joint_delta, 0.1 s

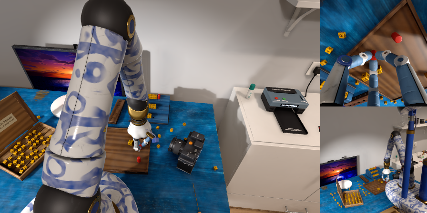R joints 12 37 2 125 -2 17 -119, 418 -69 45, 0 0 -100, -33 94 1, 9, tips 0 -12 146, 11 6 146, -11 6 146. Torso joints 589. Base. Camera -78 -167 731, 73 3 -68, 7 -100 3

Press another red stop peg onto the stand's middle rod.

R500499500500500501500491t500510495i487493492m513493492 B500500500
